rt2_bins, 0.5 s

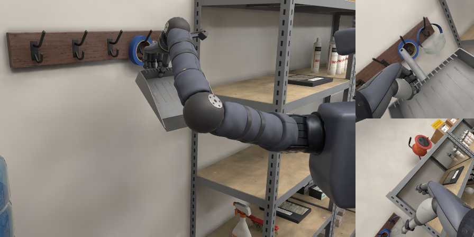R 336 -97 742, 30 95 9, 93 -31 17, 96, tips 15 -12 123, 21 106 124, 4 106 125, -13 107 122, -28 104 102. L 318 591 569, 35 12 -93, -84 -40 -36, 0, tips 16 -39 124, 21 -54 124, 4 -52 125, -13 -49 121, -28 -52 109. Camera -882 602 730, 96 -6 -26, -6 -100 1

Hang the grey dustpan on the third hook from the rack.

0 128 128 128 128 128 128 0 128 128 128 128 128 128 128 128 128 128 128 128 128 128 128 106 176 177 140 136 150 255 128 128 128 128 128 128 128 128 128 128 128 128 128 128 128
